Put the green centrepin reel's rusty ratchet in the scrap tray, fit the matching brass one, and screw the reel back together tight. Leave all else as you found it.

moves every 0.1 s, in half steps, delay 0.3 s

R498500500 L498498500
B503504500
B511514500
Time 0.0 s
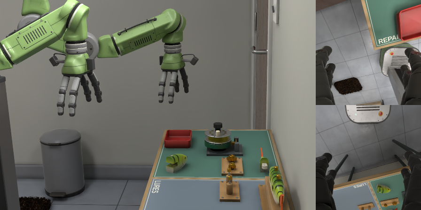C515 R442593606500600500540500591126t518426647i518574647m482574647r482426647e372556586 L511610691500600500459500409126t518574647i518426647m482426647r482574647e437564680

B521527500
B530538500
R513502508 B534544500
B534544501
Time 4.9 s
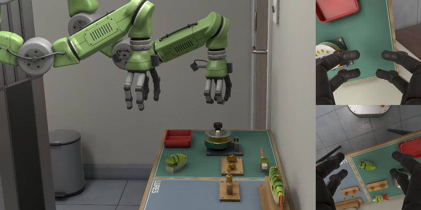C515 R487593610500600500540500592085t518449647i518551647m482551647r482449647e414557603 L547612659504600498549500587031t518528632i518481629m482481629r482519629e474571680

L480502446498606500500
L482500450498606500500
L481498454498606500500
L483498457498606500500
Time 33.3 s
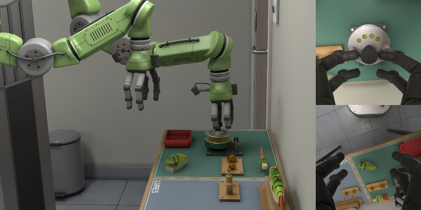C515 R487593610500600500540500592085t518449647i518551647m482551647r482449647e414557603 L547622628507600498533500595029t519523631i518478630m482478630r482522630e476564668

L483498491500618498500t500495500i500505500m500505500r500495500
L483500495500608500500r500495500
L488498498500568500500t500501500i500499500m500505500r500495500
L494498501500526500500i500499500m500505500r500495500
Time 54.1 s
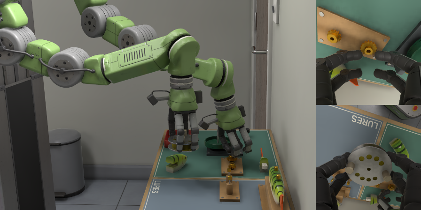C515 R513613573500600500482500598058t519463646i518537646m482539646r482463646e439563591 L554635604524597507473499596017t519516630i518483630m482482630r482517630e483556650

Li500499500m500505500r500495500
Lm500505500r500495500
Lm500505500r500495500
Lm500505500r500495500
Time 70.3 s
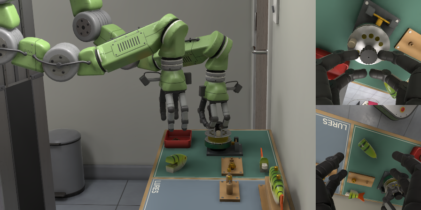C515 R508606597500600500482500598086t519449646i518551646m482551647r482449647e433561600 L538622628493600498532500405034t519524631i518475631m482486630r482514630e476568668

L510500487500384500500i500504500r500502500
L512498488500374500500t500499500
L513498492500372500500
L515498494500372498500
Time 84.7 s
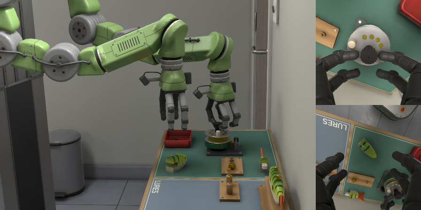C515 R508606597500600500482500598086t519449646i518551646m482551647r482449647e433561600 L547623632506600503455500589029t518522630i518477630m482478630r482522630e476561668

L479498505500372500500
L478498500500372500500e504482499
L480498497500372500500t500499500i500501500e504484499
L481498491500372500500
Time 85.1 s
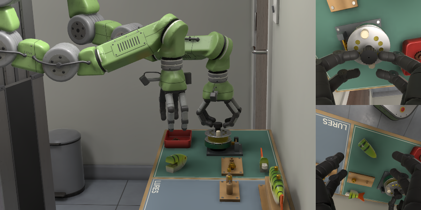C515 R508605597500600500482500598086t519449646i518551646m482551647r482449647e433561600 L544623634502600507402500520029t518522630i518477630m482478630r482522630e476557668

L484498489500374500500m500501500r500499500e504488499
Re502504500 L484500487500374500500t500496500i500505500m500505500r500495500e502494498
Re502504500 L488498484500374500500e502494500
L494498487500406500500t500496500i500505500m500505500r500495500e502498498
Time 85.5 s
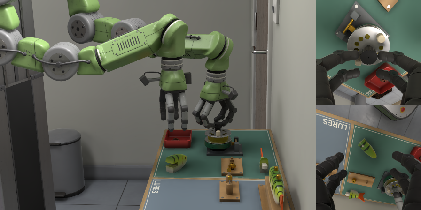C515 R508606597500600500482500598086t519449646i518551646m482551647r482449647e433560600 L540623633495600506423500436028t518522630i518478630m482478630r482522630e476553668

L497500493500456500500t500502500i500499500m500505500r500495500e502502498
Lm500505500r500495500
Lm500505500r500495500
L498498502t500499500i500502499m500501500r500499500
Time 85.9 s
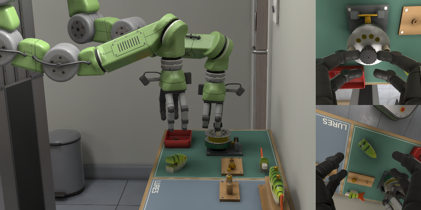C515 R508606597500600500482500598086t519449646i518551646m482551647r482449647e433561600 L538623630493600501486500401023t518519631i518480631m482483630r482517630e476552668

L499498506500536500500t500494498i500509497m500505497r500495497
L502498512500584500500t500490496i500514494m500510494r500490494
L506498515500618500500t500489495i500516492m500513492r500487492
L510498516500626500500m500509495r500491495
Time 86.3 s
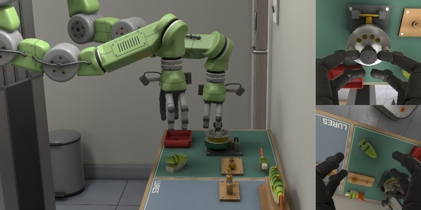C515 R508606597500600500482500598086t519449646i518551646m482551647r482449647e433561600 L538623631493600502479500402023t518520630i518480631m482488630r482512630e476552668

L512498512500628500500t500489495i500516492m500508496r500492496
L515498508500628500500
L515498505500628500500
Re502498500 L516498501498626500500e500528500
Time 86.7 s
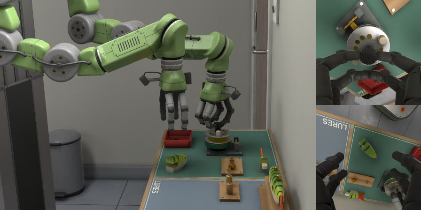C515 R508606597500600500482500598086t519449646i518551646m482551647r482449647e433561600 L541623634496600506413500451020t518518630i518482630m482494627r482506627e476555668

L517498497498626500500
L515498492500628498500
L514498488500628498500
L510498485500628500500
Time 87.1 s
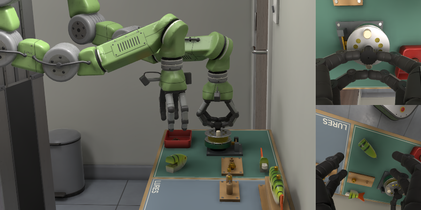C515 R508606597500600500482500598086t519449646i518551646m482551647r482449647e433561600 L544623634502600507404500527020t518518630i518481630m482494627r482506627e476559668

L507498483500628500500
L503498482500628500500
L499498482500628500500
L495498481500628500500
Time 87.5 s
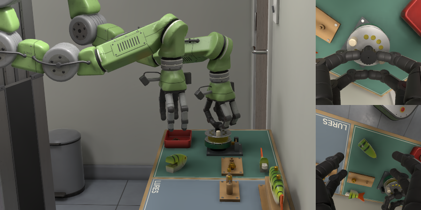C515 R508605597500600500482500598086t519449646i518551646m482551647r482449647e433561600 L547623632506600503461500592020t518518631i518481630m482494627r482506627e476563668

L489498482500628500500
L486498486500628500500
L484498489500628500500
L481498491500626500500
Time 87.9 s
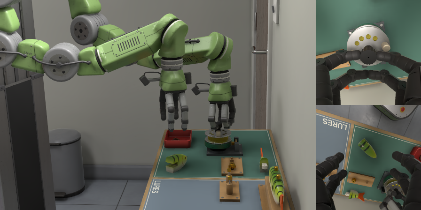C515 R508605597500600500482500598086t519449646i518551646m482551647r482449647e433561600 L547623627506600496557500582020t518518631i518482630m482494627r482506627e476566668

L479498494500626500500
L478498500500628500500
L479498505500628500500
L480498509500628500500t500490495i500515493m500507496r500493496
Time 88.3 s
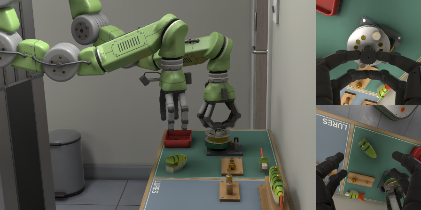C515 R508606597500600500482500598086t519449646i518551646m482551647r482449647e433561600 L544623625501600493598500518020t518518631i518481630m482494627r482506627e476567668

L482498511500626500500t500496498i500507497m500503498r500497498
L486498514500626500500t500501500i500501500m500500501r500500501
L490498513500592500500i500499500m500499500r500501500
L495498507500544500500t500501500i500499500m500498500r500502500
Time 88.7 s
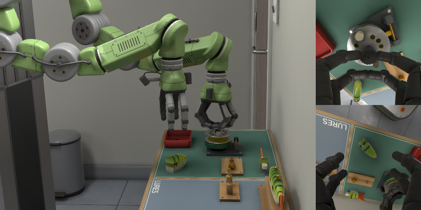C515 R508606597500600500482500598086t519449646i518551646m482551647r482449647e433561600 L540623626496600495575500434020t518518631i518481631m482494627r482506627e476569668

Lt500502499i500498499m500497499r500503499
Lt500504500i500496500m500496500r500504500
Lt500506501i500493500m500488502r500512502
Lt501502500i500496500m500488503r500512503
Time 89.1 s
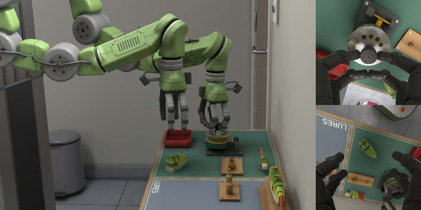C515 R508606597500600500482500598086t519449646i518551646m482551647r482449647e433561600 L538623628494600497531500405025t518520631i518479631m482492628r482508627e476570668

L499498496500472500500t501499499i500500499
Re502498500 L504498490500426500500i500503499m500495501r500505501e505500497
L508498487500390500500i500503500r500503501e505496497
L512498488500376500500e504494499
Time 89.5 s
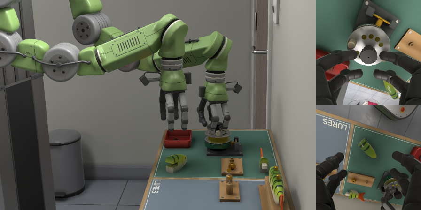C515 R508606597500600500482500598086t519449646i518551646m482551647r482449647e433561600 L538623628494600497533500406034t518525631i518474631m482481630r482519629e476570668

L514498490500374500500e502492498
L515500494500374500500
L516498499500374500500
L516498503500374500500
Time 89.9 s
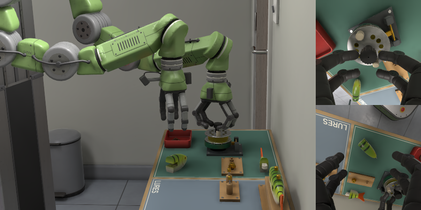C515 R508606597500600500482500598086t519449646i518551646m482551647r482449647e433560600 L541623626497600494589500454030t519523630i518477631m482478630r482522630e476569668

L515498507500374498500
L515498510500374498500
L510498514500374500500
L507498517500374500500
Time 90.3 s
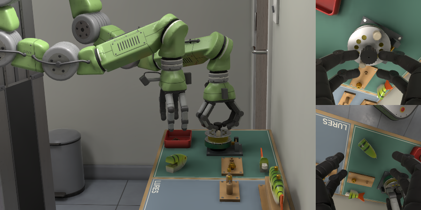C515 R508606597500600500482500598086t519449646i518551646m482551647r482449647e433560600 L545623626503600494587500550030t519523630i518477631m482478630r482522631e476567668

L503498519500374500500
L501498520500374500500
L495500519500374500500
L491500517500374500500e500490498
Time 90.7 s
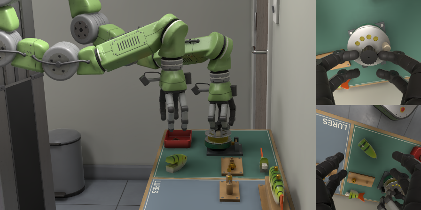C515 R508606597500600500482500598086t519449646i518551646m482551647r482449647e433560600 L547623629507600498527500596030t519523630i518477631m482478630r482522631e476565668

L488498514500374498500e500492498
Re506508499 L486498514500374498500
L482498511500374500500t500498500i500502499m500502500r500498499
L479500507500374502500t500496499i500506498m500505498r500494498
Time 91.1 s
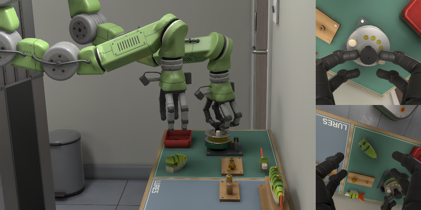C515 R508606597500600500482500598086t519449646i518551646m482551647r482449647e433560600 L546623632505600504442500582030t519523630i518477631m482478630r482522631e476563668

L480496501500374500500t500495500i500505500m500504500r500495500
L480498499500374500500t500496501i500499501m500504501r500496501
L482498497500400500500t500502501m500503501r500496501
L490498498500446500500m500504500r500496500
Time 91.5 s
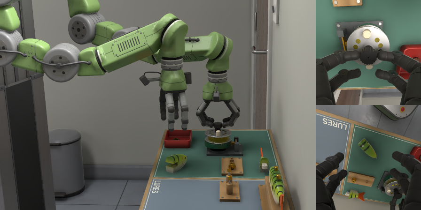C515 R508605597500600500482500598086t519449646i518551646m482551647r482449647e433561600 L543623634500600507400500496024t519520630i518480630m482481629r482518629e476559668

Lm500505500r500495500
Lm500505500r500495500
Lm500504501
L500498502500512500500t500495498i500506498m500503498r500497498
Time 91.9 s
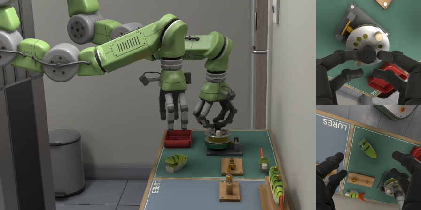C515 R508605597500600500482500598086t519449646i518551646m482551647r482449647e433561600 L540623634497600506412500452027t519521631i518478631m482485630r482515630e475556669

L506498503500552500500t500495500i500503500m500502500r500499500
L512498504500594500500t500497500i500502500
L516500503500616500500t500497499i500504498m500504499r500497499
L516500501500620500500t500494497i500509496m500507496r500492496
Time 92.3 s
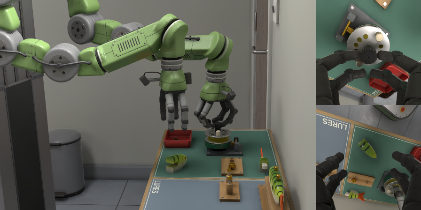C515 R508606597500600500482500598086t519449646i518551646m482551647r482449647e433561600 L541623634497600506409500458024t519520630i518480630m482490630r482510630e476556669

L515498496500620500500t500492496i500512494m500510494r500490494
Re502498500 L513498492500620500500e502524498
L512498488500620500500t500491496i500513495m500508496r500492496
L510498485500620500500
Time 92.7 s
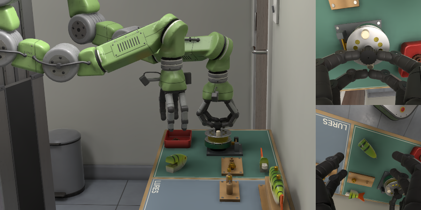C515 R508606597500600500482500598086t519449646i518551646m482551647r482449647e433561600 L544623634502600507406500535022t519518630i518481630m482494628r482506628e476559668

L507498483498620500500
L503498482498622500500
L499498482500620500500
L495498483500620500500
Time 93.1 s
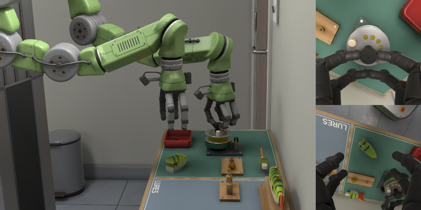C515 R508605597500600500482500598086t519449646i518551646m482551647r482449647e433561600 L547623631506600502475500597021t519518631i518481631m482494629r482506628e476564668

L491498482500620500500
L488498486500620500500
L484498487500622500500
L481498491500622500500
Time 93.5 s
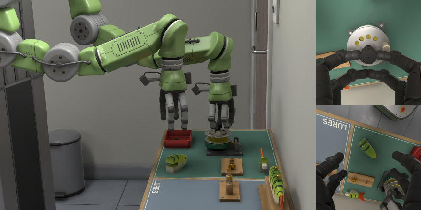C515 R508606597500600500482500598086t519449646i518551646m482551647r482449647e433561600 L547623627505600496555500583021t519518631i518481631m482494629r482506628e476566668

L481498493500620500500
L480498497500620500500
L479498503500620500500
L481498505500610500500
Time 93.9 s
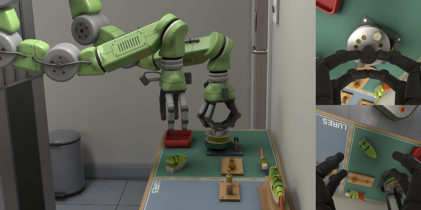C515 R508606597500600500482500598086t519449646i518551646m482551647r482449647e433561600 L543623625501600493599500513021t519518631i518481631m482494629r482506628e476568668

L488498502500568500500
L490498496500528500500
L493498495500506500500
hold
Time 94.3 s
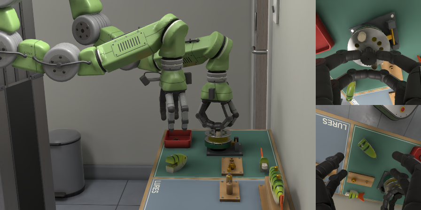C515 R508606598500600500482500598086t519449646i518551646m482551647r482449647e433561600 L541623627497600494585500448020t519518631i518482631m482494629r482506628e476569668

L493498495500508500500t499490494i500514492m500511494r500489494
L488498498500540500500t499488493i500517491m500513492r500487492
L484498499500572500500i500517490m500514491r500486491
L483498503500590500500t500487493
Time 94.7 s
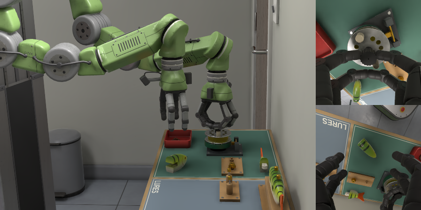C515 R508606598500600500482500598086t519449646i518551646m482551647r482449647e433561600 L541623627496600494582500443020t519518631i518482631m482494629r482506629e476569668

L489498508500584500500
L493498507500554500500
hold
hold
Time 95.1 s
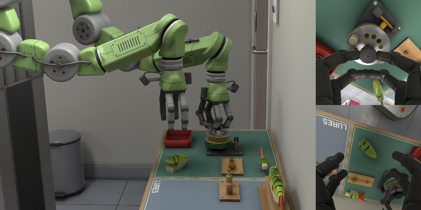C515 R508605597500600500482500598086t519449646i518551646m482551647r482449647e433561600 L538623627493600496546500411020t518517631i518481631m482494629r482506629e476570668

hold
Lt500492495i500514493m500510494r500490494
Lt500498499i500505499m500503499r500497499
Lt500501500i500500501m500499500r500501500
Lt500501500i500499500
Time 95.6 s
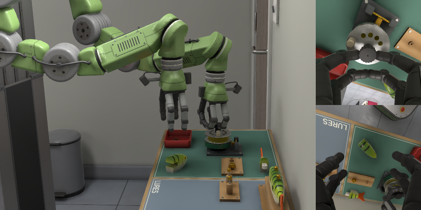C515 R508605597500600500482500598086t519449646i518551646m482551647r482449647e433561600 L538623628493600497532500405022t518518631i518480631m482494629r482506629e476570668

Lt500502500i500499500m500498500r500502500
Li500498499m500498500r500502500
Lt500505499i500494499m500491500r500509500
Li500493499m500488501r500513501
Lt500502500i500497499m500489501
Lt500499500i500501500
L498496500t500499500i500502500m500495500r500504500
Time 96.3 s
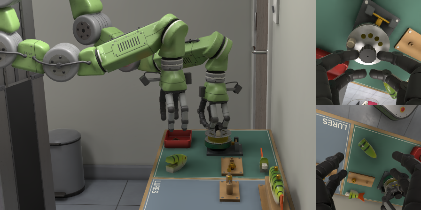C515 R508606597500600500482500598086t519449646i518551646m482551647r482449647e433561600 L538623628493600497532500405033t518523630i518474631m482486630r482515629e476570668

L498486500t500506501i500495500m500491500r500508500
L495472503t500508501m500491500r500510500
L492452511500494498500i500496500m500493500
L486438522502486498500t500503499r500504500
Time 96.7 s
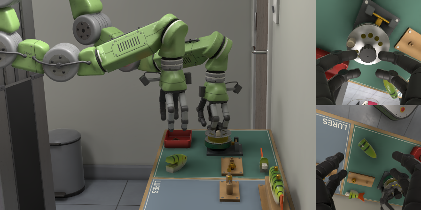C515 R508606597500600500482500598086t519449646i518551646m482551647r482449647e433561600 L538622628493600497532500405032t518523630i518474631m482478630r482522630e476570668

L473436544503470496500e472490522
L461442567503458494500
L454448582505448495500
L454454582505448497500
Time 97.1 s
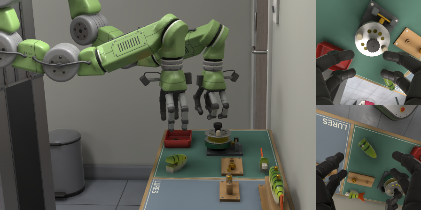C515 R508606597500600500482500598086t519449646i518551646m482551647r482449647e433561600 L536611632495600498541500409045t518530630i518470631m482470630r482530630e473568671

L465466565505458497500
L477478543504472499500
L489490518
L495496505502496502500
